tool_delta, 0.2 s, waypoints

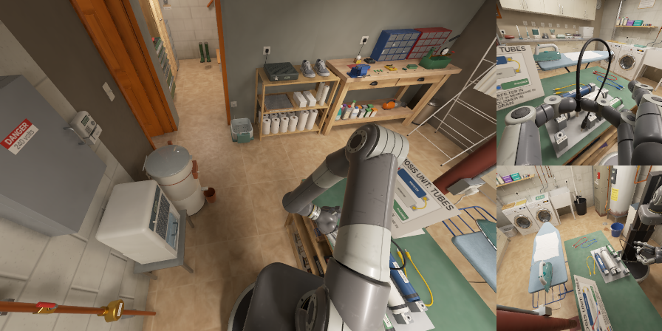R 441 746 260, 88 23 -41, -42 0 -91, 5, tips 0 -17 157, 30 95 176, 0 12 160, -30 95 177. Base. Camera 998, 0 76 65, 100 0 0

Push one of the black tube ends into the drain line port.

R499501499500500500495t500514491i500500500m500476483 B501500500
